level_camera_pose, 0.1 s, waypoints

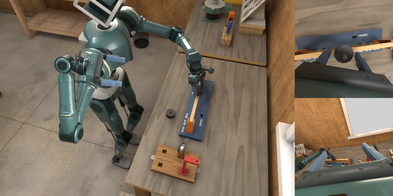R -123 576 642, 98 19 -3, -5 11 -99, 110. L 265 960 897, 22 96 -18, -62 -1 -79, 72. Base. Camera 1128, -3 75 66, 100 4 0
R469644411598519497495511401110 L566740474522596482438499421072 B500500500

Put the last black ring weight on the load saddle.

L566736474523596482439499421072
